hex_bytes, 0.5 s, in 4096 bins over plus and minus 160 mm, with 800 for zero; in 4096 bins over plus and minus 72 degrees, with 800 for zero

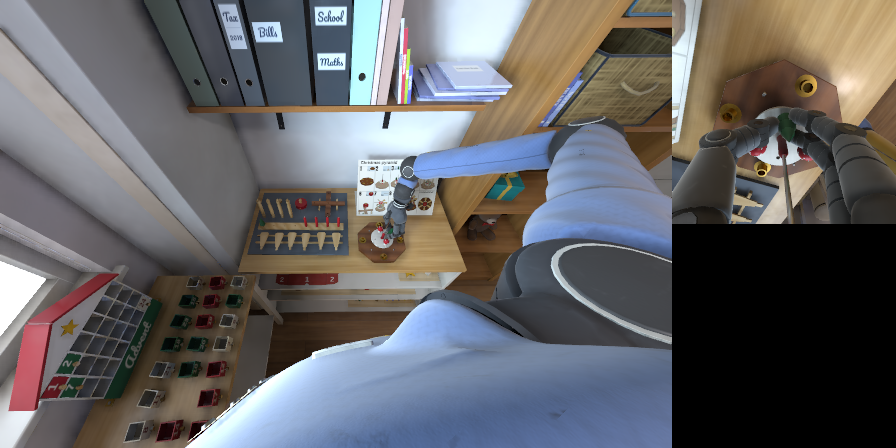R 263 897 622, -3 100 -7, 38 -6 -93, 10, tips 0 -17 176, 15 15 177, -15 15 177. Base. Head -23 53. Camera 977, 0 80 60, 100 0 0

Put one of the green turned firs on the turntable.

7FB7F9816800800800F2C8007BC81A800840816800834813800800800800800
